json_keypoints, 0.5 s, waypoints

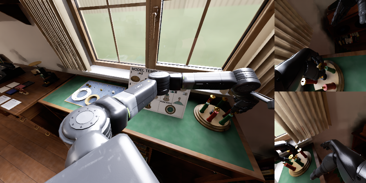R 628 -198 198, 1 80 -60, 100 -4 -4, 96, tips 15 -12 123, 21 106 124, 4 106 125, -13 107 122, -28 104 102. L 629 0 168, 0 -2 -100, -89 45 -1, 20, tips 15 -27 124, 24 -63 126, 5 -63 125, -10 -43 56, -22 -42 51. Base. Head 54 41. Camera 74 66 582, 40 61 -68, 80 -59 -5
{"right": {"points": [627.5, -294.4, 269.5, 570.3, -195.7, 200.4, 686.1, -200.4, 195.5], "thumb": [15.0, -12.0, 123.1], "index": [21.1, 105.6, 124.2], "middle": [4.0, 106.2, 125.3], "ring": [-12.5, 106.7, 121.6], "little": [-28.1, 104.4, 102.2]}, "left": {"points": [628.6, 1.9, 287.5, 610.9, 8.9, 167.3, 647.0, -9.1, 167.8], "thumb": [15.5, -27.4, 124.3], "index": [23.5, -62.5, 126.2], "middle": [5.5, -62.9, 125.0], "ring": [-9.9, -43.2, 56.0], "little": [-22.1, -41.7, 50.6]}, "base": [0.0, 0.0, 0.000], "head": [0.938, 0.714]}

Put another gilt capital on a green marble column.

{"right": {"points": [627.6, -294.5, 269.5, 570.5, -195.9, 200.3, 686.3, -200.5, 195.4]}, "left": {"points": [630.4, 5.5, 269.6, 618.9, 6.9, 149.5, 641.4, -4.4, 149.8], "thumb": [17.6, -43.7, 120.4], "index": [21.7, -51.4, 122.8], "middle": [5.5, -57.8, 123.0], "ring": [-10.0, -43.4, 56.0], "little": [-21.5, -41.9, 51.3]}, "base": [0.0, 0.1, 0.000]}
